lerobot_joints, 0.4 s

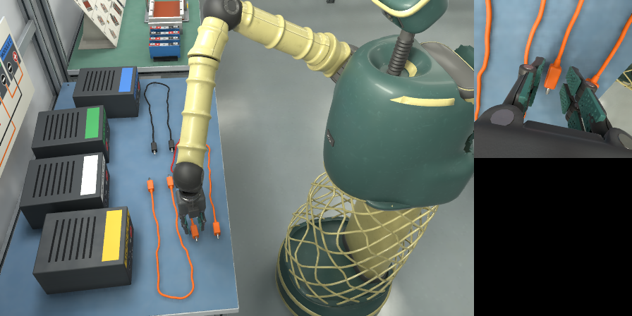R joints 122 1 46 98 -54 -49 -25, 683 143 898, 0 0 -100, -100 -9 0, 36. Torso joints 629. Camera 712 899 1978, -15 -68 -72, -98 19 2
{"j1.pos": 121.6, "j2.pos": 0.7, "j3.pos": 45.7, "j4.pos": 97.7, "j5.pos": -54.5, "j6.pos": -48.8, "j7.pos": -24.8, "grip.pos": 32, "t1.pos": 629.4}

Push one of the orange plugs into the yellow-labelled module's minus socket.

{"j1.pos": 119.9, "j2.pos": -0.1, "j3.pos": 44.2, "j4.pos": 97.8, "j5.pos": -56.0, "j6.pos": -46.6, "j7.pos": -23.3, "grip.pos": 32, "t1.pos": 630.4}
